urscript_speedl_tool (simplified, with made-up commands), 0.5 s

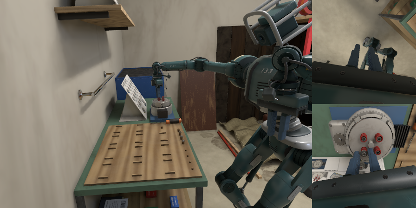R -3 385 1408, 1 100 -1, 27 -1 -96, 21. L 329 269 519, 1 100 0, -45 1 90, 21. Base. Camera 536, -1 30 95, 100 5 0

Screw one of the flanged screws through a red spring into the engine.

right: speedl(in_tool([0.001, 0.000, 0.000, 0.01, 0.01, -2.26]), a=5)
right: rq_move(207)
left: speedl(in_tool([0.000, 0.000, 0.000, 0.00, 0.00, 0.00]), a=5)
left: rq_move(206)
set_base([0.000, 0.000, 0.000])
